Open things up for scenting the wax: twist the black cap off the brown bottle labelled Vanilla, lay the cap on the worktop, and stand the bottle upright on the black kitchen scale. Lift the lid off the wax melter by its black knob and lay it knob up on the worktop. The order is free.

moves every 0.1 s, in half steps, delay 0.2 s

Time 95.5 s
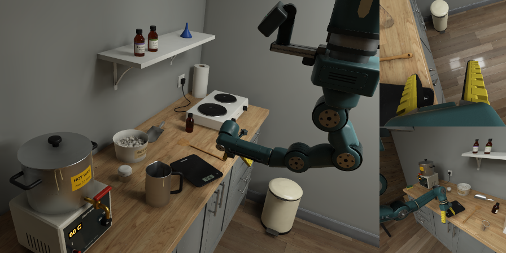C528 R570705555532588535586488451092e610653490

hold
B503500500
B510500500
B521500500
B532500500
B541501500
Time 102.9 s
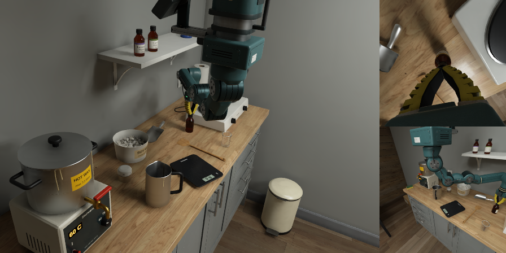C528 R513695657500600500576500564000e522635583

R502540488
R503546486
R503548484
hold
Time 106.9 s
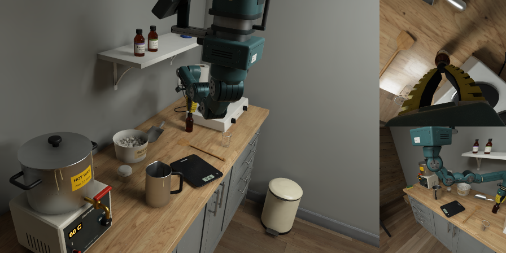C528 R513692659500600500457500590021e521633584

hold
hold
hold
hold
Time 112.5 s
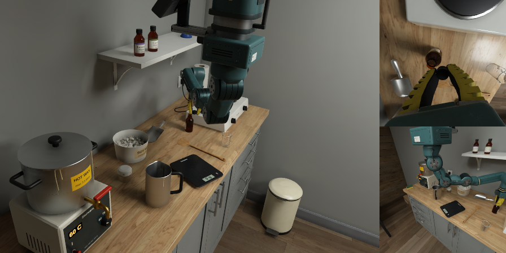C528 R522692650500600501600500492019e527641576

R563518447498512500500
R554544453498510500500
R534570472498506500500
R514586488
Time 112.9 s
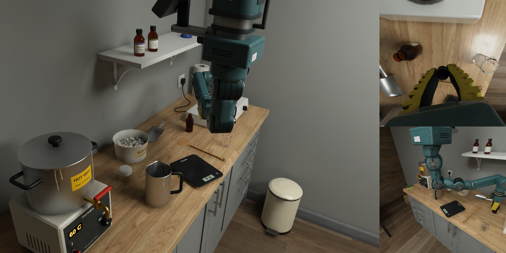C528 R535696639499600500599501483019e534648565

R505590497
R500586498
R500568500
R498550502
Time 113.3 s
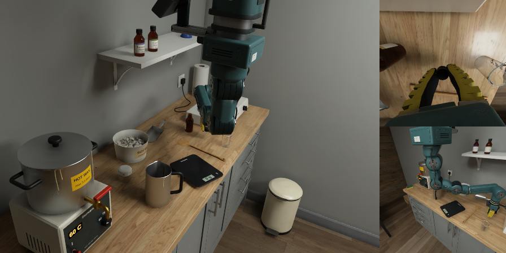C528 R537715637500600499598500482019e534653563

R500534502
R500526500
R500514498
R500504500
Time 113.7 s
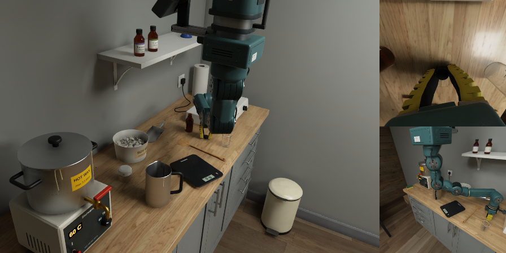C528 R537724637500600499598500482019e534655564

hold
hold
R500500500
hold
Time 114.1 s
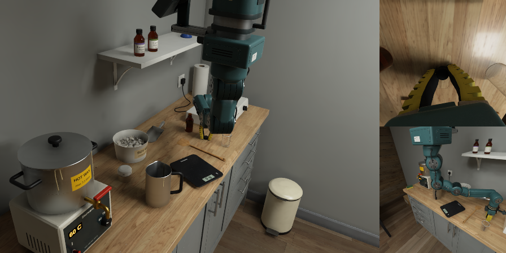C528 R537724637500600500598500482019e534655563

hold
hold
R500500500500500500531
hold
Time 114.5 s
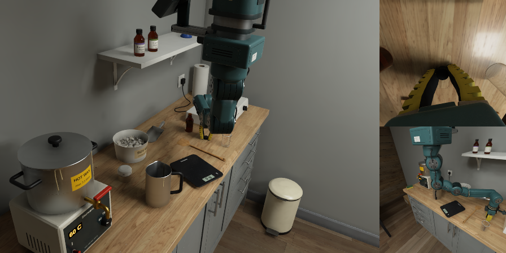C528 R537724637500600500598500482019e534655563

hold
hold
hold
hold
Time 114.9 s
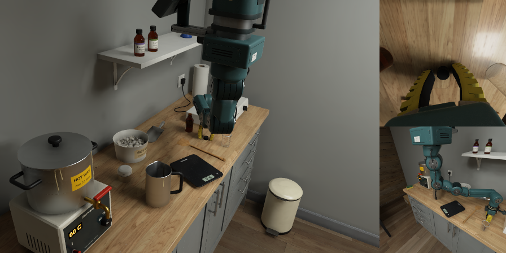C528 R537724637500600500598500482045e534655563

hold
hold
R500486500502500500500
R500470500506498501500
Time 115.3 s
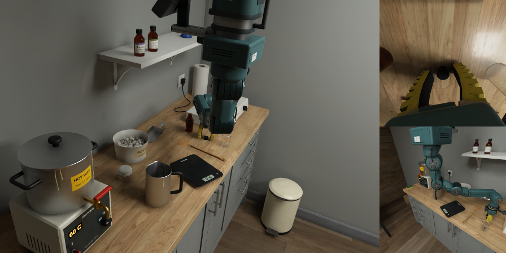C528 R537724637500600500598500482046e534655563

R496448501514496501500
R487434504522494500529
R466438510535490500500
R448452515547484499500
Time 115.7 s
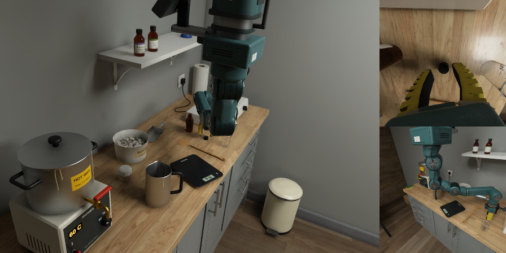C528 R536713638499599510599502485048e535656557

R436468516555482498500
R431478520558484497500
R435484518552486496500
R444486514544488496500
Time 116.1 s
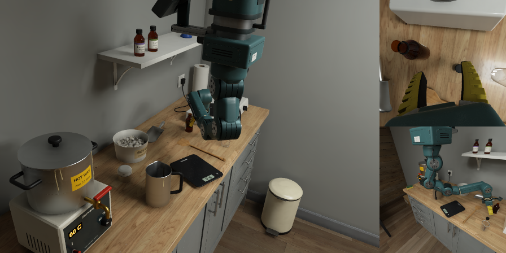C528 R523705641498589546600504498075e535661541

R461490511533490496500
R475494505523494498500
R487496504512496500500
hold
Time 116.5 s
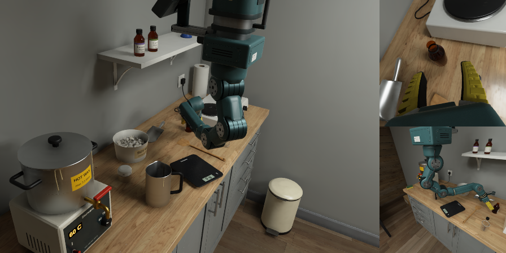C528 R514703643496575567600500506075e536664533

hold
hold
R500502500
hold
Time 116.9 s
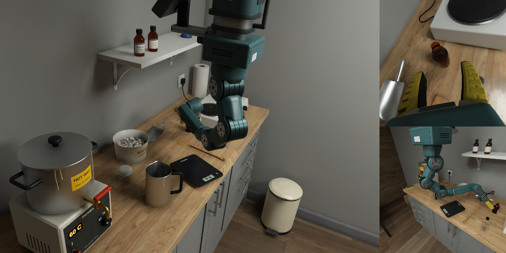C528 R514702644495573568600500507075e536664533

R498502500
hold
hold
hold
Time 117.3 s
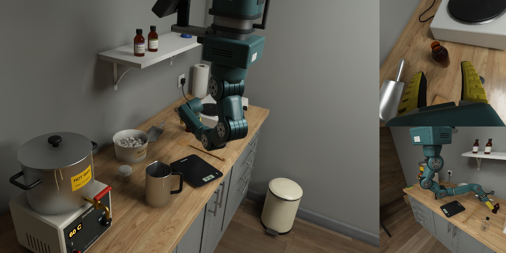C528 R513703644495573568600500507075e536664533

R500508512
R499518526
R498526542
R497530550502500498489
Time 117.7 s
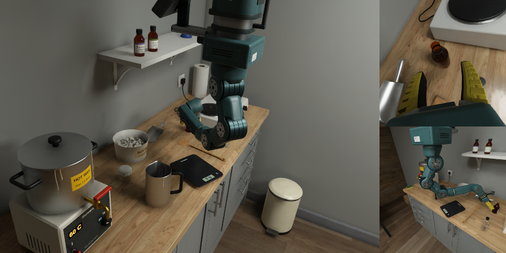C528 R513705646495573568600500507075e535665535

R497530548
R496528540500500500500
R498524532
R500518522
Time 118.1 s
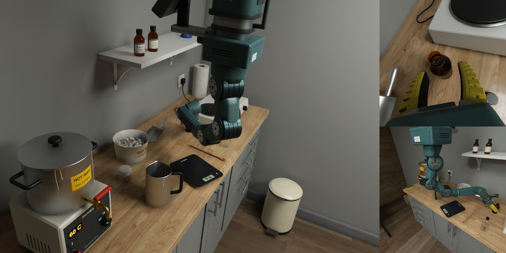C528 R513711656496573568600500507065e532665545

R500510510
hold
hold
R500500500500500500471
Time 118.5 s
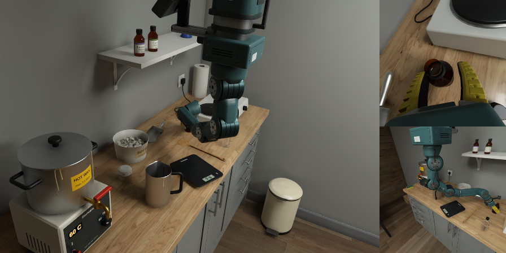C528 R512714660496573568600500507065e531664548

hold
hold
hold
hold
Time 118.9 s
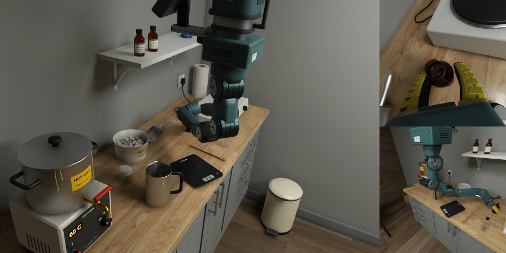C528 R512714660496573568600500507046e531664548

hold
hold
hold
R500484500500500500490
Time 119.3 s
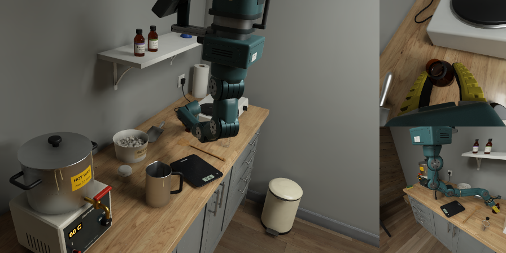C528 R512714660496573568600500507045e531664548

R498462498
R494434487500498500500
R490426468500494500500
R484448436498490500500
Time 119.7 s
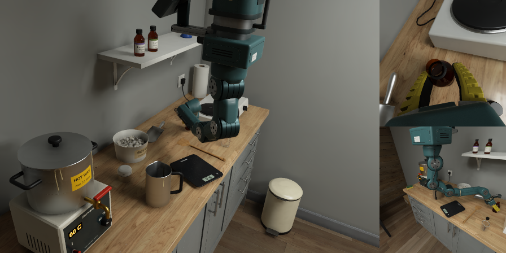C528 R512706658495573568600500507045e531663546

R476474410498486500500
R471492395498484500500
R471496393498484500500
R471500393498484500500
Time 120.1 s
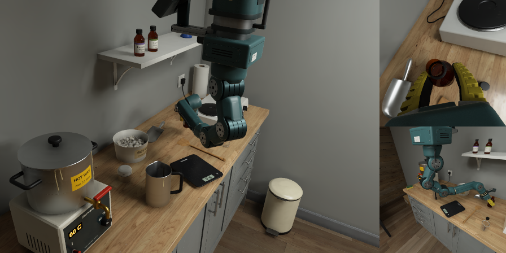C528 R507699640489574567599499517045e537663531

R471502393498482500500
R470500392500482502500
R470498392500482502500
R471500393500482500500
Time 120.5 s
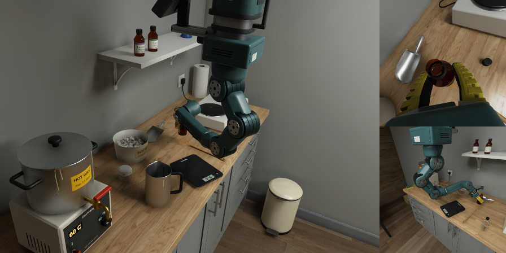C528 R501699617481574564596500529045e548662515

R471500393500482502500
R470500392500482502500
R470502392500484502500
R472506401502484502500
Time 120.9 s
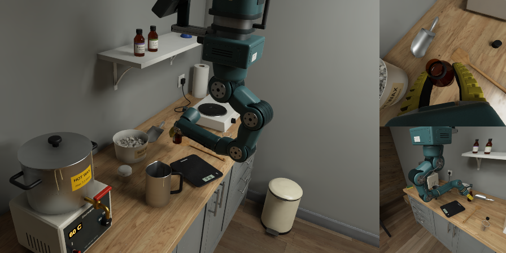C528 R495698594473574562591500540045e566657509

R477514416502486500500
R484522444500490500500
R491526472
R496518489
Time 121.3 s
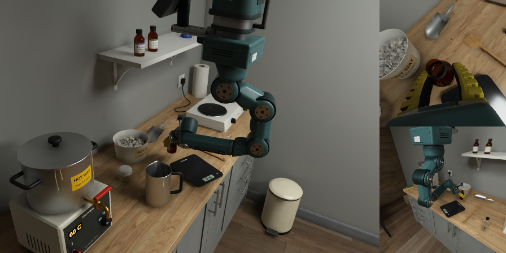C528 R490701576467573560587499549045e579657518

Re506542503
Re506540501
Re506540499
Re504540499
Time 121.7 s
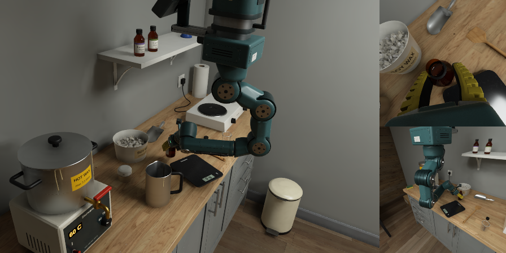C528 R490704575467573559587500549045e580657519

Re506540501
R500498500
hold
hold
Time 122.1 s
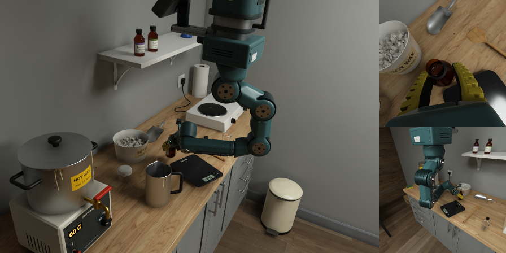C528 R490703575467573559587500549045e580657519

hold
B496500500
B484500500
B468499500
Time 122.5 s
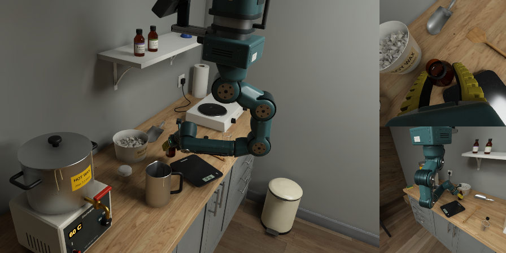C528 R490703575467573559587500549045e580657519

B455499500
B449500500
B450500500
R500498500 B458500501
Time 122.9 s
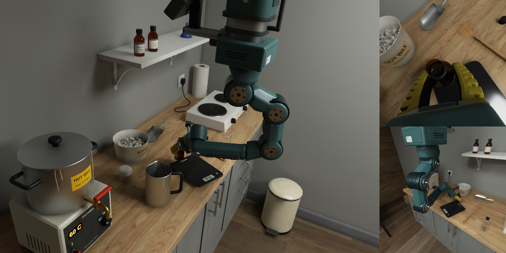C528 R506703567467573559587500549045e596657511

B472500501
B489499500
hold
hold
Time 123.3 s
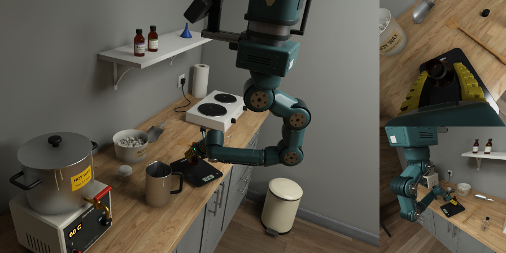C528 R518703561467573559587500549045e608657506

hold
hold
hold
R500508500
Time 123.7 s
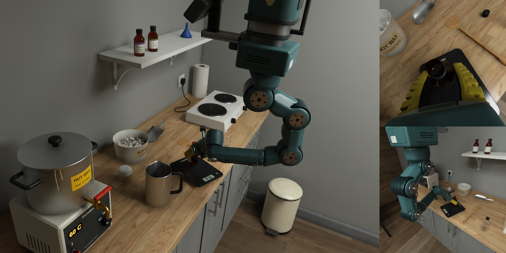C528 R517703561467573559587500549045e607657506

R500516500
R500518500
R500518500
R500518500
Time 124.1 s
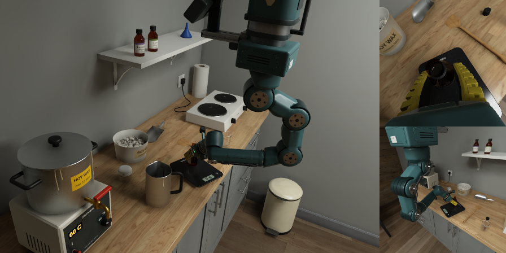C528 R517706561467573559587500549045e607658506

R500516500
hold
hold
R502504498500500500527
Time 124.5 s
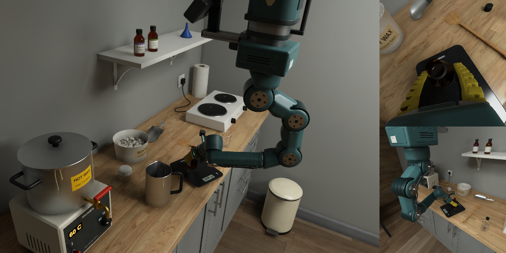C528 R517709561466573560587500549045e607658506

Re502518498
R500502500
hold
hold
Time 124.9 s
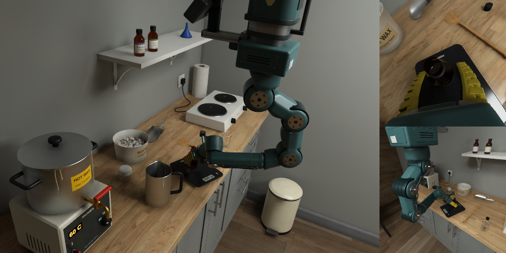C528 R517710561466573560587500549070e607660506

hold
R500482500
R500460500
R500438500
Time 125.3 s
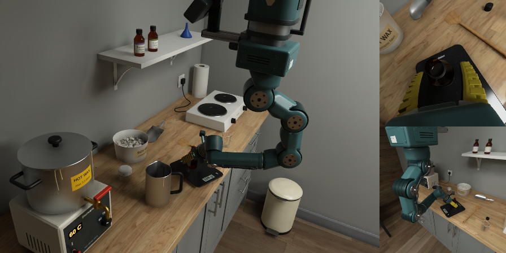C528 R517708561467573560587500549071e607659506

R498424500
R492416490498496498500
R483414481498492498500
R469418461498486498500
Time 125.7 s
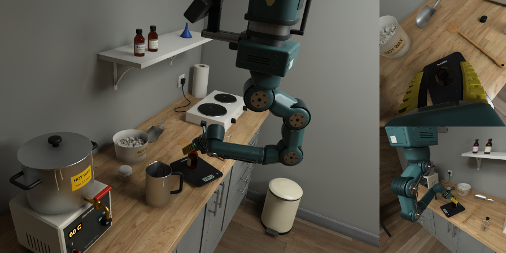C528 R516692560466573559586500550071e607657507

R455426447499478496500
R447432437499474496500
R446434433499474496500
R444436430501474496500
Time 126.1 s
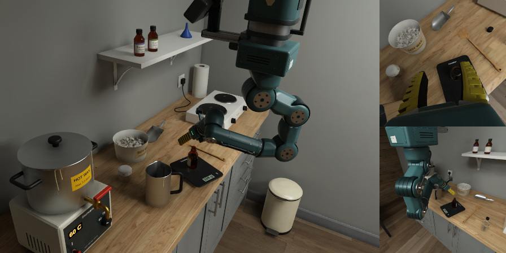C528 R508676550459575553578498562071e601657515

R444438430501472496500
R445440426499470496500
R445444424499470496500
R444446422499470496500
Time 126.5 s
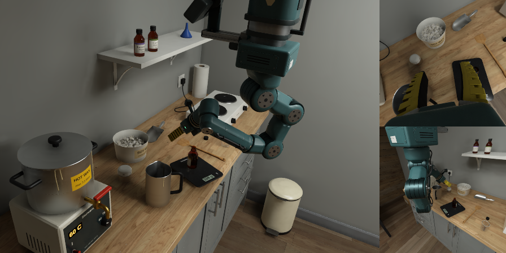C528 R496662534452576544563496577071e586658517

R444448420497468493500
R446452419497466493500
R447456417497466495500e426484463
R447460415497466495500e428484460
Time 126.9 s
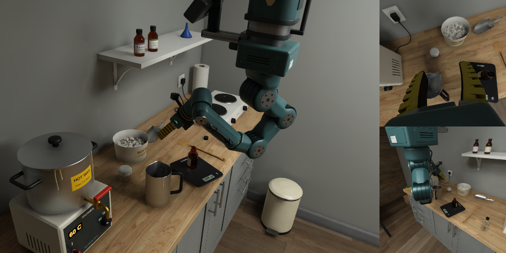C528 R484651517447579531543494590071e568655511

R447462413495464495500
R450466411495462495500
R450470409494462497500
R448472407494462499500
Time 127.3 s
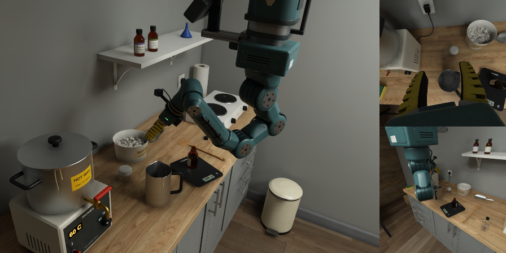C528 R473642498444582515518495598071e554650503

R450476409494462499500
R455478416494464499500
R459482425494468501500
R470488443493476503500
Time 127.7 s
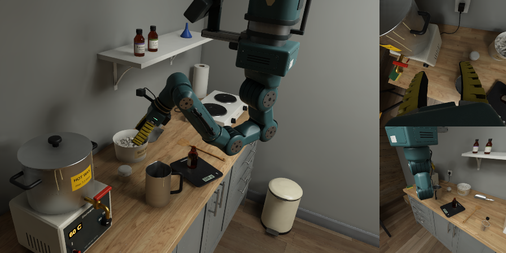C528 R463637478444583496490498599071e544643495

R480492464495484503500
R489498484
hold
hold
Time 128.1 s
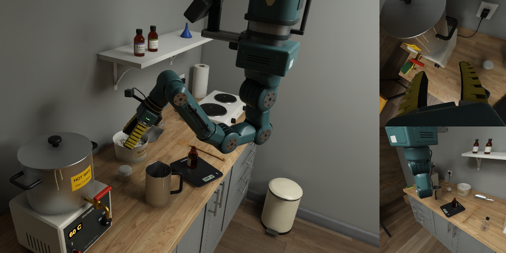C528 R458635469444582487477500597071e540640493

R500500500
R498498500
R487492493500500502500
R472482485499500504500
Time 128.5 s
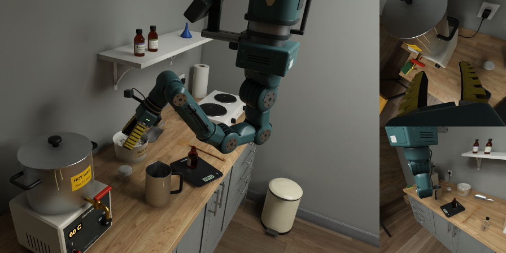C528 R458635469444582487477500597071e540640493

R454470473499502506500
R440460464499502508500
R429454458498502510500
R423450455498504512500
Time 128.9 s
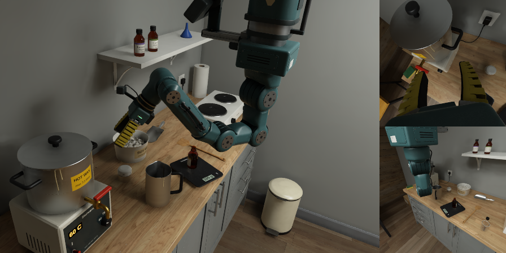C528 R448629464441580487478500598071e534634488

R419448454498504512500
R421448454498502512500
R429452458498502512500
R440460462498502510500
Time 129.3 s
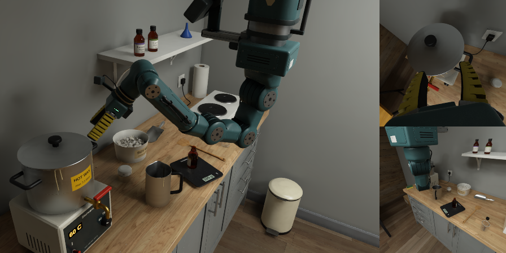C528 R431618454435575487481500598071e523622480

R454470473497500507500
R469480482497500506500
R485492491
hold
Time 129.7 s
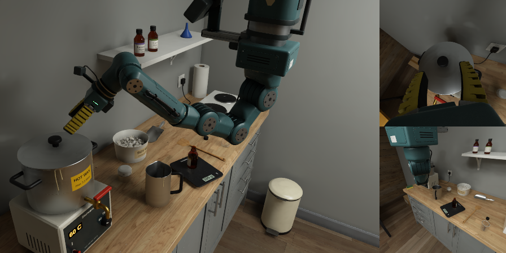C528 R421611448431571487482500598071e517613476

R500500500500500502500
hold
R498502500500500500489
R490512498
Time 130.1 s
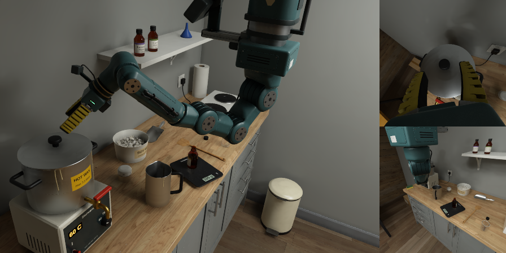C528 R420611448431571487482500598071e517613476

R480526496
R470540496500500502500
R462546495500502502494
R464548495
